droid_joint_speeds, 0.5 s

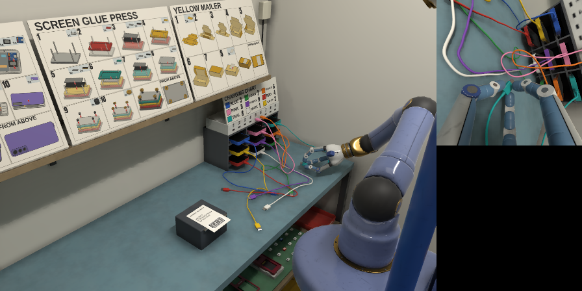R joints 92 61 33 89 43 54 -69, 439 -386 37, 80 39 -47, 59 -68 44, 15, tips 0 -16 146, 13 7 144, -13 9 146. Torso joints 460. Base. Camera -130 816 759, 59 -67 -45, -75 -66 0

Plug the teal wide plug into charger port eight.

[0.00, -0.26, 0.00, 0.13, 0.10, -0.15, 0.19, 1.00, 0.000, 0.000, 0.000, 0.000, 0.000, 0.000, 0.000, 0.000, 0.000, 0.000, 0.000, 0.000, 0.000]
